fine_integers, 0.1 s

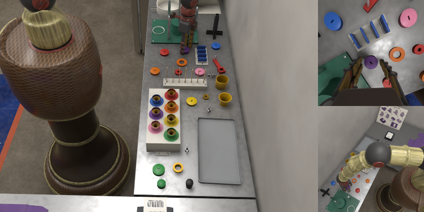R 588 265 25, 0 0 -100, -45 -89 0, 59. Camera 474 -974 1093, -1 62 -78, 100 1 0
58846,26453,2542,30524,-7284,-43,5942

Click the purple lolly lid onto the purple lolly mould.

58843,26434,2254,30556,-7299,-70,3742
